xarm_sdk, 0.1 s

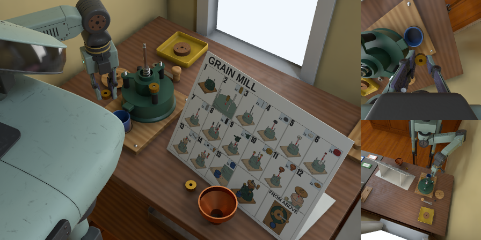R 572 135 129, -1 0 -100, -76 65 0, 26. Base. Camera -173 -460 1004, 61 30 -73, 44 -90 -1
arm.set_servo_cartesian([571.9, 135.0, 129.0, 179.7, -0.1, -130.6])
arm.set_gripper_position(183)
base.move(0.0, 0.0, 0.0)

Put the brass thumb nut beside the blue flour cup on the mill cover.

arm.set_servo_cartesian([604.8, 130.4, 154.4, 179.9, 0.0, -102.7])
arm.set_gripper_position(123)
base.move(0.2, 0.2, 0.0)
